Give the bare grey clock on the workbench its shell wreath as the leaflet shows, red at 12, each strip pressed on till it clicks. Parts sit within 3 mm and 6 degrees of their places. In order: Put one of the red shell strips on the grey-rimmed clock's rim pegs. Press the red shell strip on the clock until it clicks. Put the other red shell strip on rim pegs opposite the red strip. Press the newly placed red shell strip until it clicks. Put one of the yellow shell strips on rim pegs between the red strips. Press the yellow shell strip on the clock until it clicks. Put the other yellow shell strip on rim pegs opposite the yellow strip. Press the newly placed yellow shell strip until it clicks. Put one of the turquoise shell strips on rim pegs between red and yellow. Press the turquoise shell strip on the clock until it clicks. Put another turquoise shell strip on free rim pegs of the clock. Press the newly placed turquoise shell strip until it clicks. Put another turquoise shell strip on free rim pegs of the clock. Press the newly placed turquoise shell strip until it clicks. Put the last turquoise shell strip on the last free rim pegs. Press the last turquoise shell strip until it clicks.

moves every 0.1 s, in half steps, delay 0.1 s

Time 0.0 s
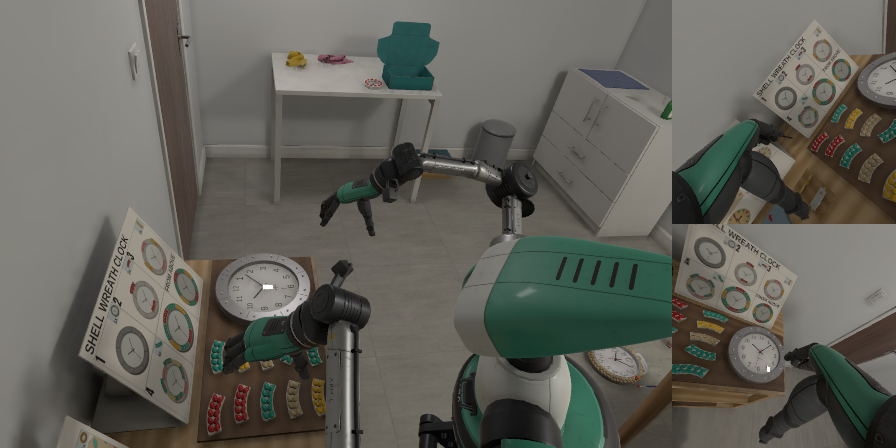C538 R522665461500600500403500525096t515488623i521606624m504606625r487607622l472604602e621644485 L487662361499600501597501476096t515512623i521394624m504394625r487393622l472396602e521645275

hold
Lm500502500
Li498500500m500519499r500511501l500502501
Li496500500m500544485r500542494l502524507
Li495500500m501556462r502564467l506554496
Lm502543456r503553447l507562468
Li498500500m502519467r502525453l504539454
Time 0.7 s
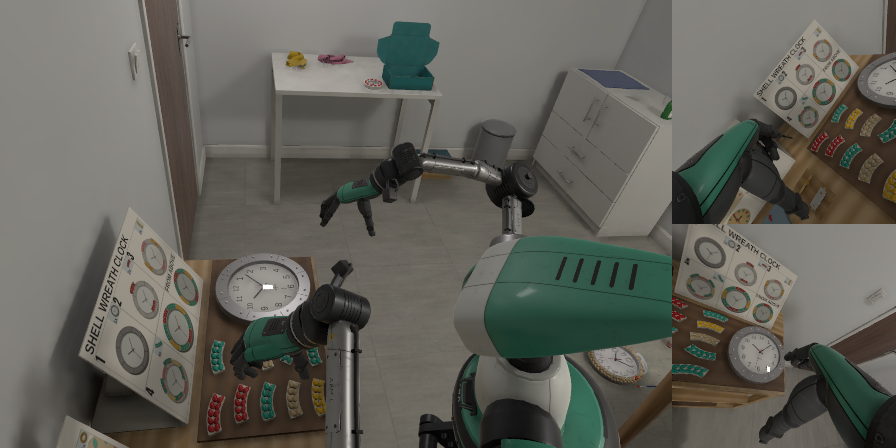C538 R522665460500600500403500525096t515488623i521606624m504606625r487607622l472604602e621644485 L487662361499600501597501476073t515512623i516395624m505452592r489456592l477448599e521645275

Lr501504475l502513464
Lm501501493
Lm500500496r500500498
R502494500 L502494500r500500498l501500498
R502482500e506478497 L502480500e493504507
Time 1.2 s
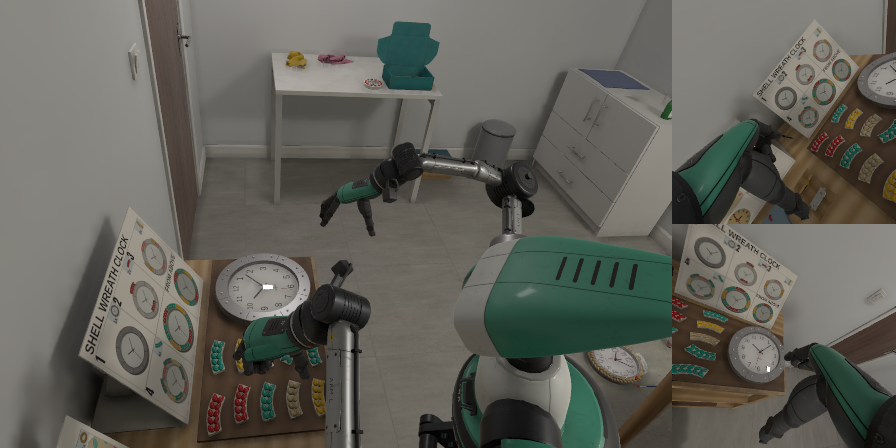C538 R522665460500600500403500525096t515488623i521606624m504606625r487607622l472604602e621643485 L487662361500600501597501476072t515512623i516395624m506456575r490460567l479461563e521645275

R504464500500500502500e511454493 L504464500500500502500l500500498e492500513
R504450500e515434490 L504452498l500500498e496488515
R506444497e513428488 L506446497e498480516
R502442500e509428489 L502442500e500474516
R500452500e509434491 L498452500l500500499e503472512
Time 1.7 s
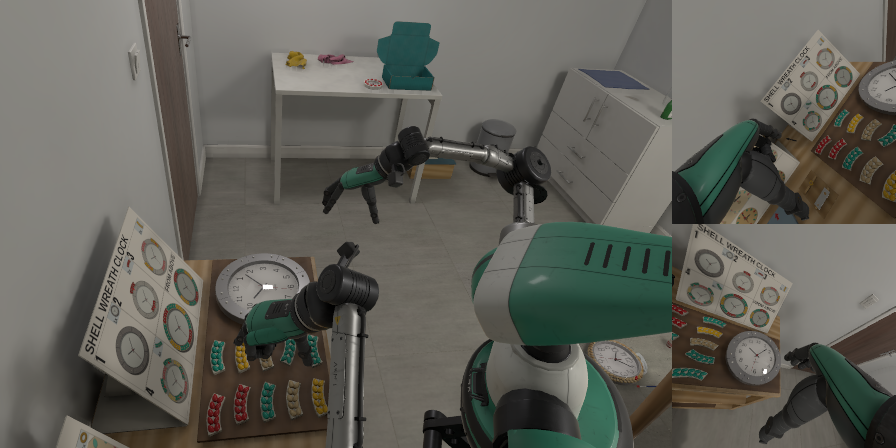C538 R523652460499600500403499525096t515488623i521606624m504606625r487607622l472604602e624628482 L488649360499600501597502476072t515512623i516395624m506456575r490460566l479461560e519641279

R498456500e507438491 L498456500e505470509
R498460500e507444493 L500460500e505472507
R500462500e505448493 L500462500e505474507
R500462500e505450495 L500464500e505474507
R500460500e503448496 L498462500e505474509
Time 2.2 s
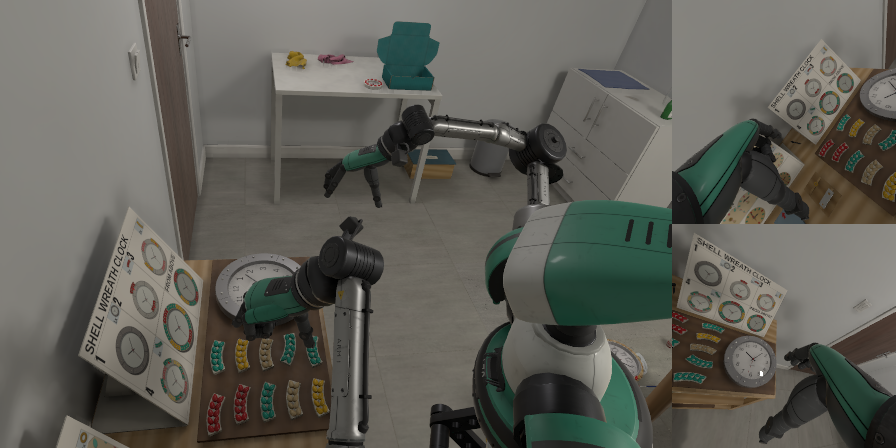C538 R523642460499600500403499525096t515488623i521606624m504606625r487607622l472604602e626613480 L488638361499600501597501476072t515512623i516395624m506456575r490460566l478461560e521634281

R498458502e503444494 L498458500e503474512
R498458500e503444494 L498458502e502476514
R498466500e501450496 L498468500e502482514
R498480500500500498500e500460500 L498480500e501492512
L498494500500500498500e499506510
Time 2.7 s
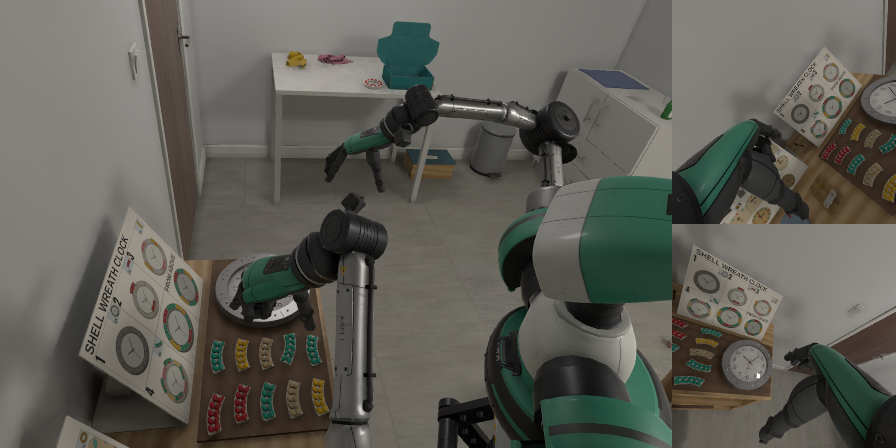C538 R522633460500600500403500525096t515488623i521606624m504606625r487607622l472604602e626600479 L487629361499600501597501476072t515512623i516394624m506456575r490460566l478461560e521629284

Le497508510
hold
hold
hold
B500499500
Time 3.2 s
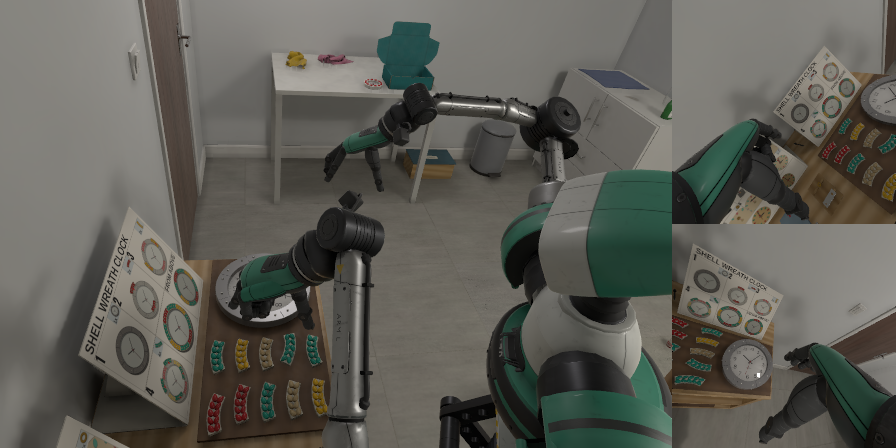C538 R522633460500600500403500525096t515488623i521606624m504606625r487607622l472604602e626599479 L487630361500600500597500476072t515512623i516395624m506456575r490460566l478461560e521630285

B501495501
B502487503
B504479505
B505471506
B506463507
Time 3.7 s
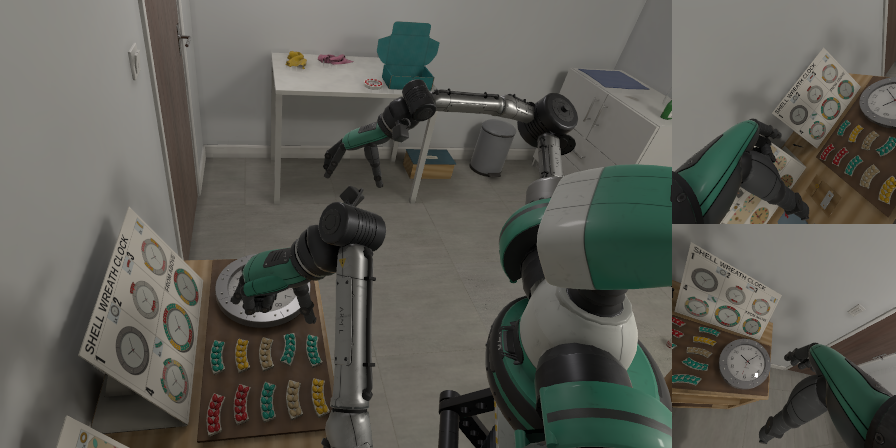C538 R521633467500600501403500523096t515488623i521606624m504606625r487607622l472604602e625599487 L487630367500600501597500477072t515512623i516395624m506456575r490460566l478461560e522630292

B507456509
B509450511
B510445512
B511440512
B511437513
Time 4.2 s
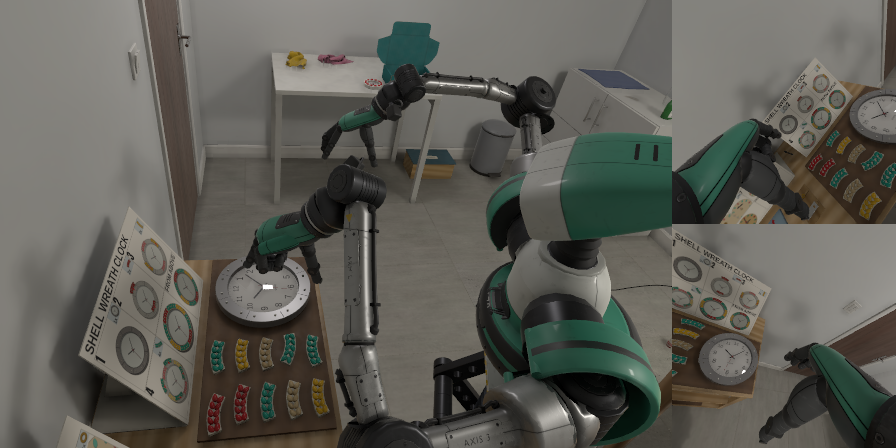C538 R519633490500600500402500520096t515488623i521606624m504606625r487607622l472604602e622599514 L489629389500600501598500481072t515512623i516395624m506456575r490460566l478461560e527630315

B511434514
B512433514
B512433513
B512435513
B511437513
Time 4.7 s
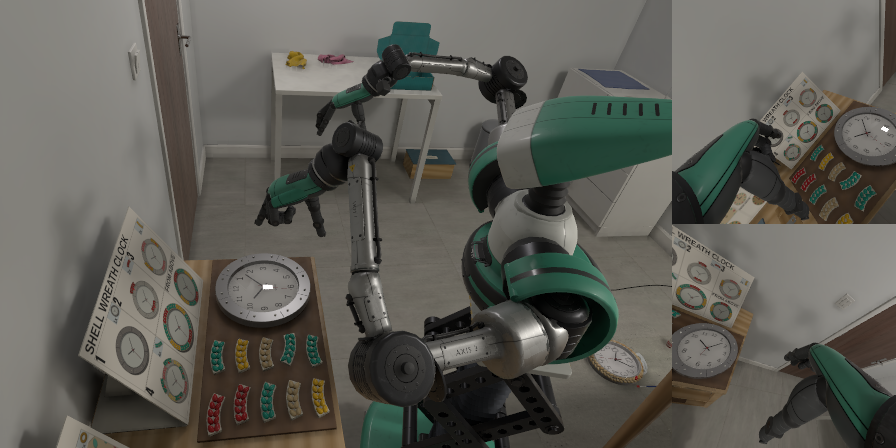C538 R515633521500600500401500515096t515488623i521606624m504606625r487607622l472604602e616599549 L490629418500600500599500486072t515512623i516395624m506456575r490460566l478461560e531630346

B511440513
B509444512
B509449511
B508455509
B507462508
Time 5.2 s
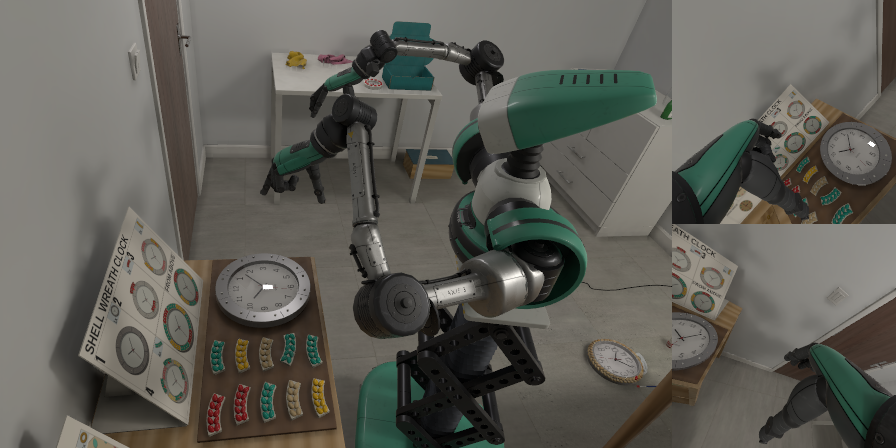C538 R510633545500600500401500511096t515488623i521606624m504606625r487607622l472604602e610599577 L489629442500600500599500490072t515512623i516395624m506456575r490460566l478461560e533630370

B505470506
B503478505
B502486503
hold
hold
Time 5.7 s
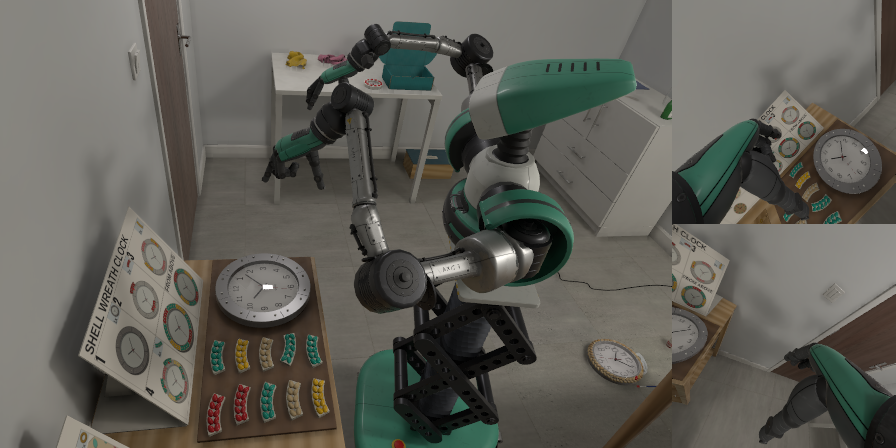C538 R508633554500600500400500509096t515488623i521606624m504606625r487607622l472604602e608599588 L488629450500600500600500491072t515512623i516395624m506456575r490460566l478461560e533630380

hold
hold
hold
hold
hold
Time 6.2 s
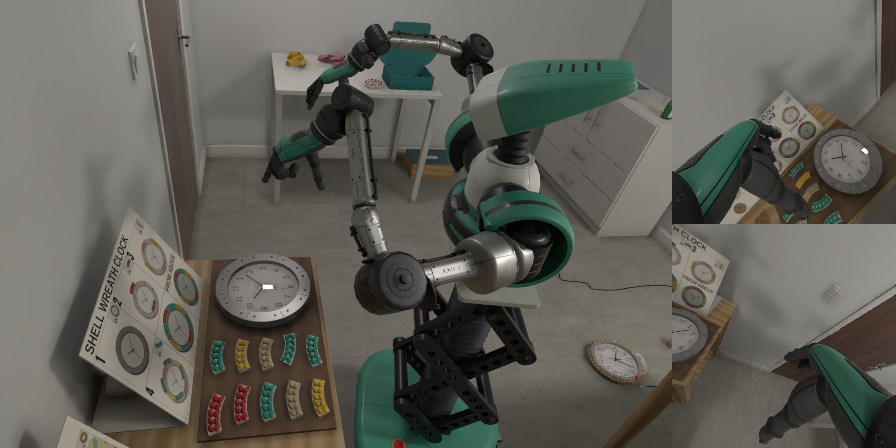C538 R508633553500600500400500509096t515488623i521606624m504606625r487607622l472604602e608599588 L488629449500600500600500491072t515512623i516395624m506456575r490460566l478461560e534630380

hold
hold
L498504498
L485518494502498500500
L462542483502496500500e513512474
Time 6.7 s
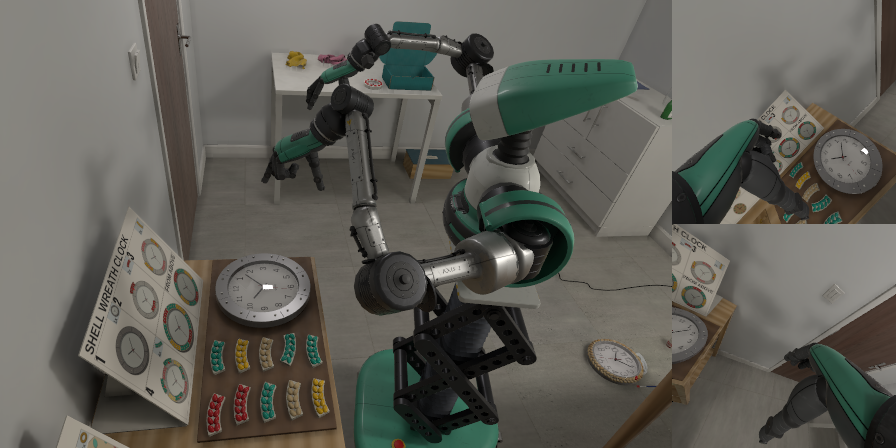C538 R508633553500600500400500509096t515488623i521606624m504606625r487607622l472604602e608599588 L487631449500600501600500491072t515512623i516395624m506456575r490460566l478461560e534631379

L437574468504492500500e521516461
L421604445504490500500e530524450
L414636422504488500500e541534440
L416662396504488500500e552532431
L428678372502488502500e560530430
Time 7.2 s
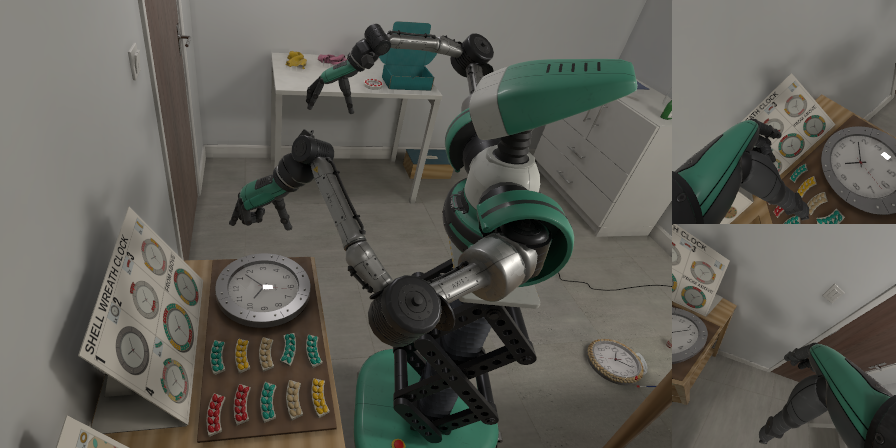C538 R508633553500600500400500509096t515488623i521606624m504606625r487607622l472604602e608599588 L468659433501600503600499500072t515512623i516394624m506456575r490460566l478461560e542637366

L449686353500488502500e568528431
L476682344498490502500e571518437
L502670342496492502500e571514443
L520646354496492502500e567512453
L529614379496494500500e554506465
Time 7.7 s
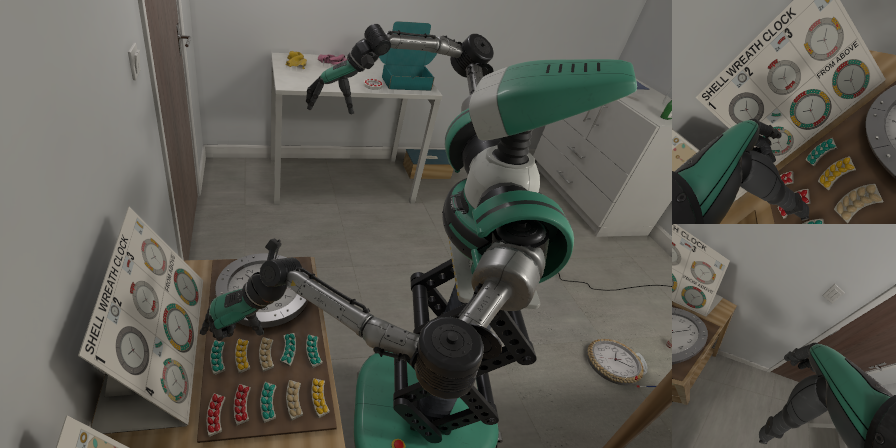C538 R508633553500600500400500509096t515488623i521606624m504606625r487607622l472604602e608599588 L462703395500600501600500508072t515512623i516394624m506456575r490460566l478461560e559642351

L529578412e541500475
L520546449
L509516479
hold
hold
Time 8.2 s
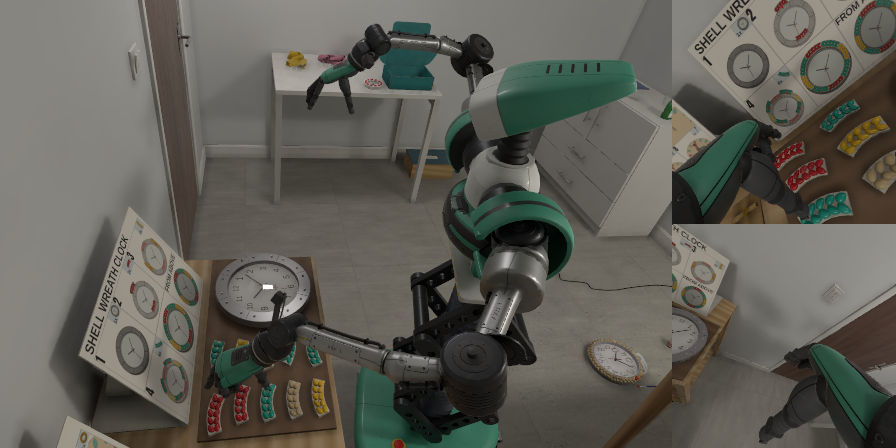C538 R508633553500600500400500509096t515488623i521606624m504606625r487607622l472604602e608599588 L467714383500600500600500509072t515512623i516394624m506456575r490460566l478461560e565642348

hold
L502518500t500497501i500503501
L506534497t500492501i500508501
L506538497t500489501i500511501
L504530498t500489500i500512500
L502524498t500488500i500513500
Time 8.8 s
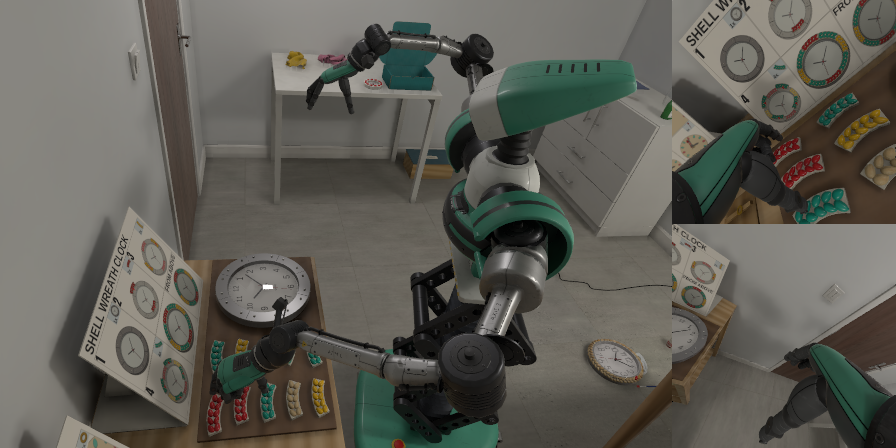C538 R508633553500600500400500509096t515488623i521606624m504606625r487607622l472604602e608599588 L467720382500600500600500509058t515503624i516404625m506456575r490460566l478461560e564644348

L502516500t499488500i499514500
L500508500t500486500i500514500
L500504500t500488500i500513500
L500502500t500489500i500507500
Lt500491500i500504500
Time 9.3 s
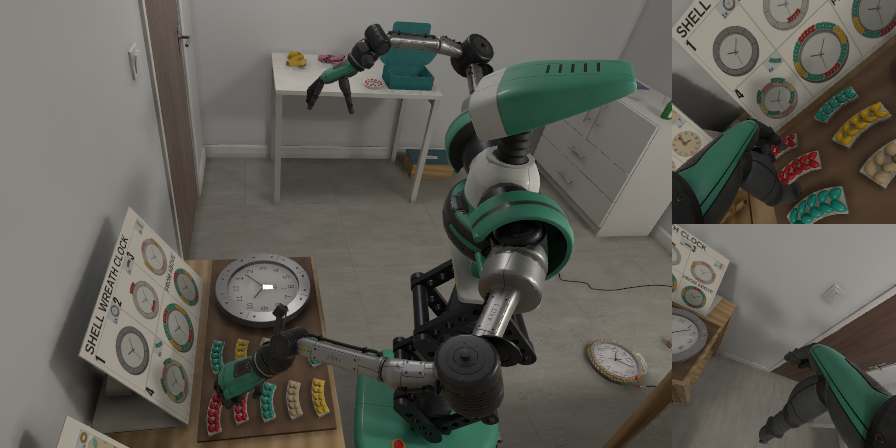C538 R508633553500600500400500509096t515488623i521606624m504606625r487607622l472604602e608599588 L468724382500600500600500509029t515485624i515425625m506456575r490460566l478461560e564645349

Lt500502500i500501500r500499500
Lt501493498i501512498m500500498r500499499l501500499
Lt500499500i500501500m500500499r500499500l501500500
Lt500493499i500505499
Lt499501501i499496501m500500501r500500501
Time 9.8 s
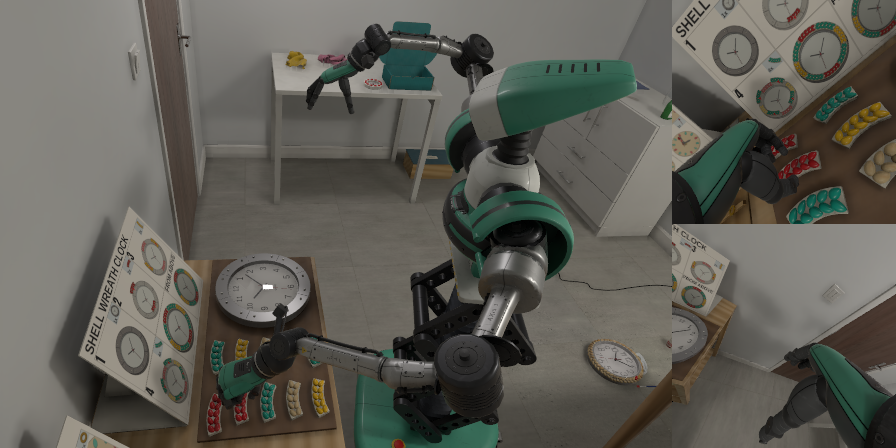C538 R508633553500600500400500509096t515488623i521606624m504606625r487607622l472604602e608599588 L468724382500600500600500509019t515478624i516431625m506456573r490460565l479461559e564645349

L502504500t500494499i500506499r500501500
L502508500t501486497i501514497m500500497r500500497l500500498
L502512502t500501500i500498500m500500501r499500500l500499500
L502510502m500500501r500500501l500500501
L502510500i499490502l500500501
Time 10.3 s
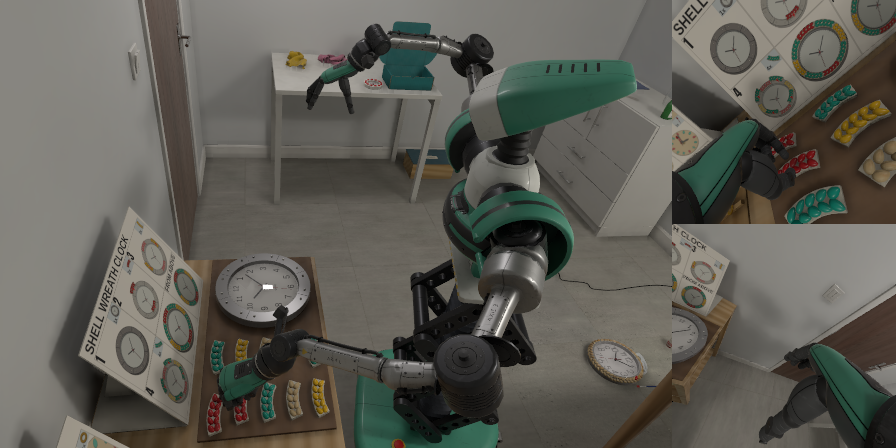C538 R508633553500600500400500509096t515488623i521606624m504606625r487607622l472604602e608599588 L468726383500600500600500509009t515471623i516436624m506456573r490460565l479461559e564646349

L500510500t500504501
L500510500
L500510500
L500512500
L500512500t500496500i500501500
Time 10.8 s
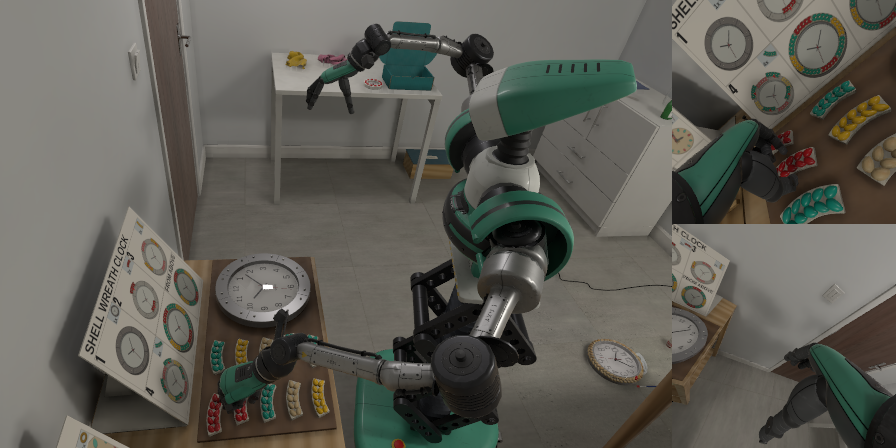C538 R508633553500600500400500509096t515488623i521606624m504606625r487607622l472604602e608599588 L468729382500600500600500509020t515478624i515429625m506456574r490460566l479461560e563647350

Lt500494500i500507500
L500502500t500494500i500510500
Lt500495500i500506500
Lt500499500i500501500
Lt501494498i501504498m500500498r500500498l500500499
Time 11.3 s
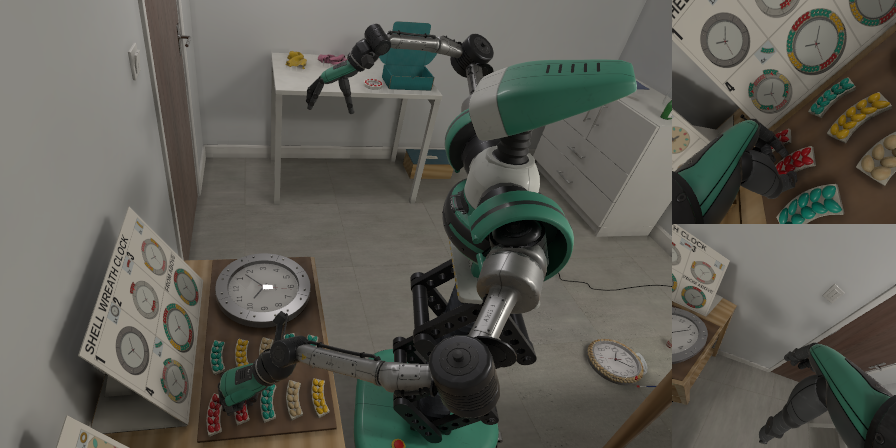C538 R508633553500600500400500509096t515488623i521606624m504606625r487607622l472604602e608599588 L468730382500600500600500509012t515473625i515434626m506456574r490460566l479461559e563647350

Lm500500497r500500497l501500497
Lt501493498i501506498
Lm500500497r500500497
L500496500t500494499i500506499m500500497r500500497l500500498
L500488500m500500497l500500498
L500474502m500500497r500499498l500499498
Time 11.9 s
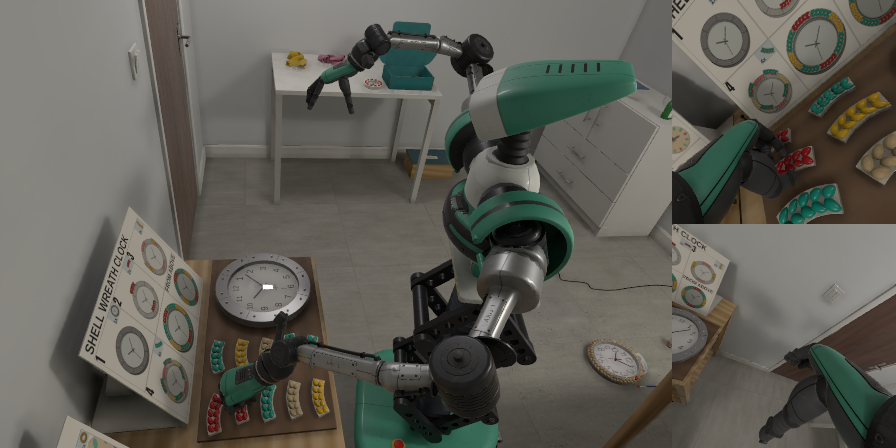C538 R508633553500600500400500509096t515488623i521606624m504606625r487607622l472604602e608599588 L468729382500600500600500509011t515472624i515435625m506456569r490460561l479461556e563647350

L496460515
L490448532
L481444557m500500499r499499499l500499499
L476448580500498500500e459494525
L470468600e444502539
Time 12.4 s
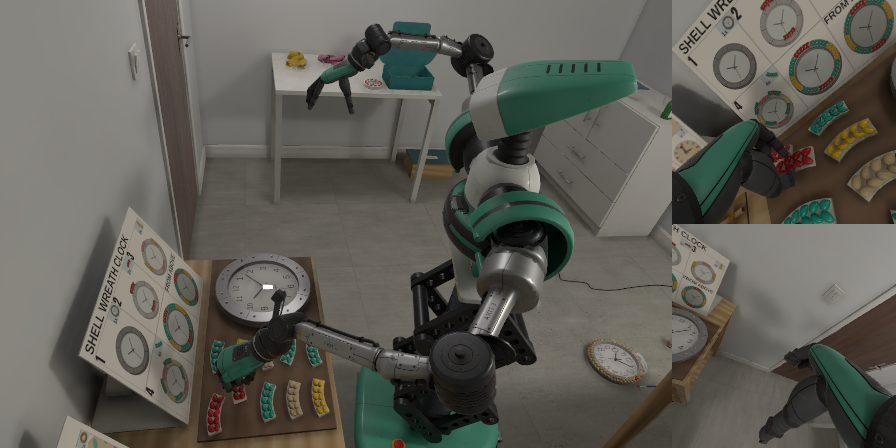C538 R508633553500600500400500509096t515488623i521606624m504606625r487607622l472604602e608599588 L465717393500600500600500510011t515472624i515435625m507456567r490459560l478459554e560645352

L466486611500498500500e434512555
L464500615e432520565
L464500613500498500500e433518573
L464500613498496500500e437516578
L464498615e440514586
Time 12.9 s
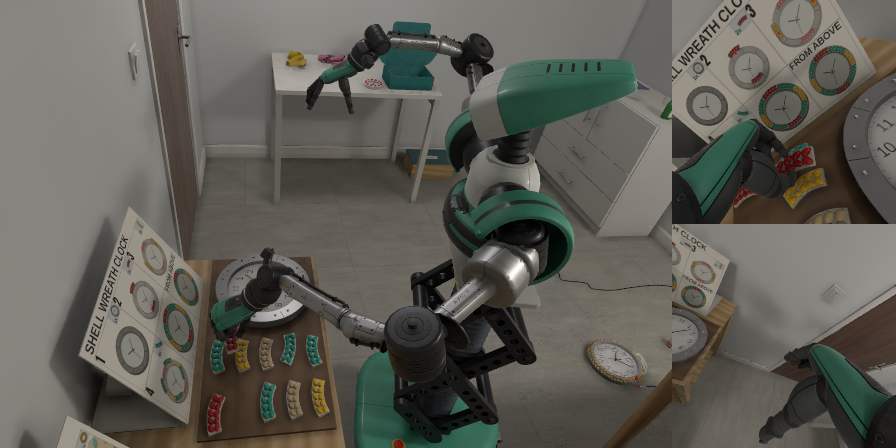C538 R508633553500600500400500509096t515488623i521606624m504606625r487607622l472604602e608599588 L455715425500600500599500512011t515472624i515435625m507456567r490459559l478459554e543649368

L466500615e445514592
L466500615500498502500e452512597
L464498615e459510606
L464498611500498502500e466506611
L470502595500498500500
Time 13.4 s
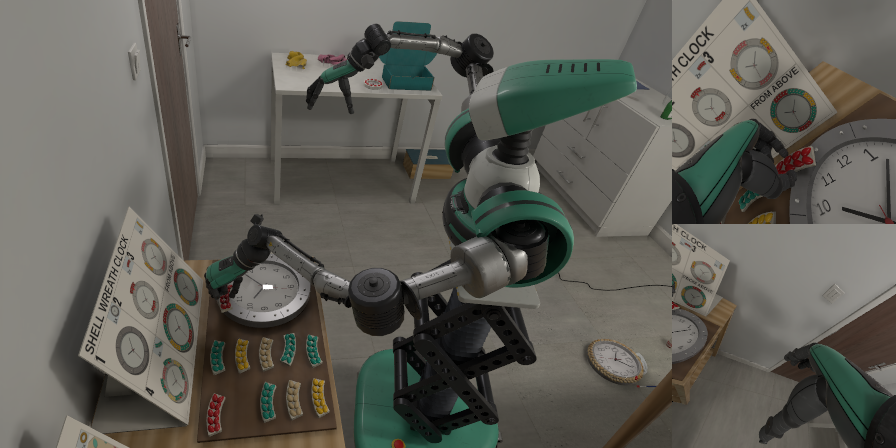C538 R508633553500600500400500509096t515488623i521606624m504606625r487607622l472604602e608599588 L446715451500600500599500514011t515472624i515435625m507456567r490459559l478459554e531651395

L479508573
L486510546
L493512523
L497508506
L498504502
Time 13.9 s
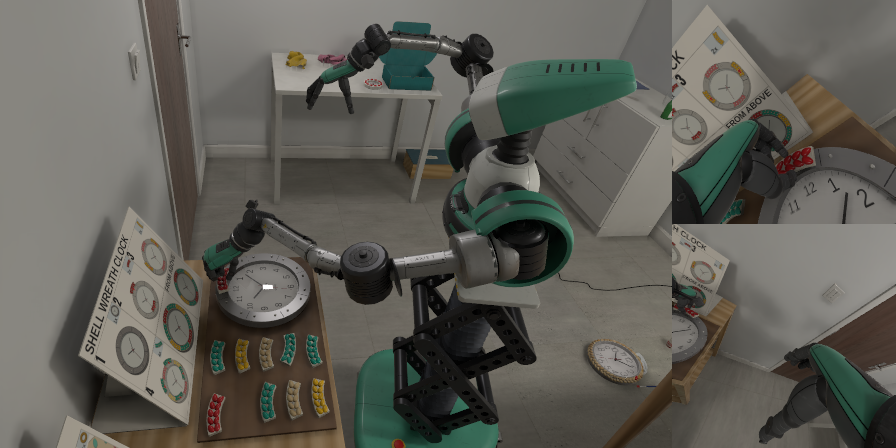C538 R508633553500600500400500509096t515488623i521606624m504606625r487607622l472604602e608599588 L443718463501600500599499514011t515472624i515435625m507456567r490459559l478459554e529653408

L500502500
hold
hold
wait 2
L498500498
L496504499500498500500
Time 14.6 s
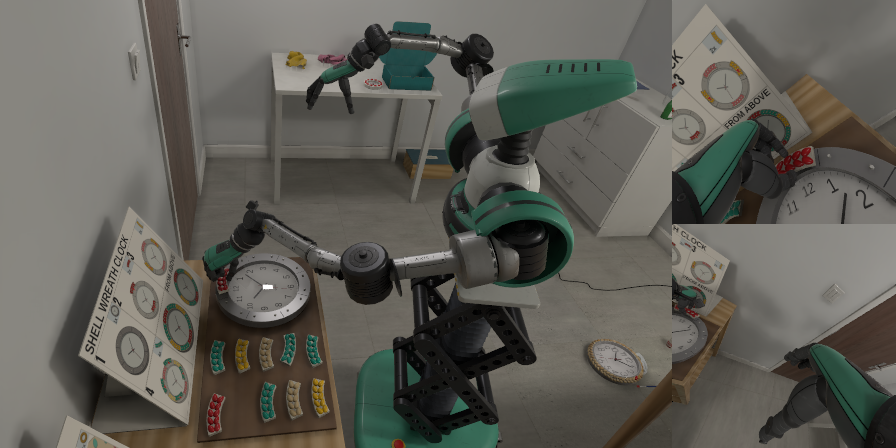C538 R508633553500600500400500509096t515488623i521606624m504606625r487607622l472604602e608599588 L443718463500600500599500514011t515472624i515435625m507456567r490459559l478459554e529653409

L496508499
L496506500
L498504500
L500506500
L502510498
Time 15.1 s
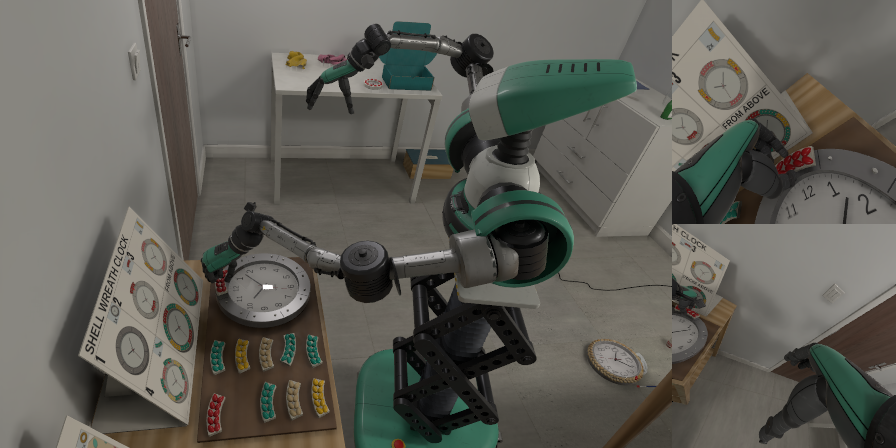C538 R508633553500600500400500509096t515488623i521606624m504606625r487607622l472604602e608599588 L442720463500600500599500515011t515472624i515435625m507456567r490459559l478459554e529654410

L502510498
L500508500
L500506500
L500504500
L500502500
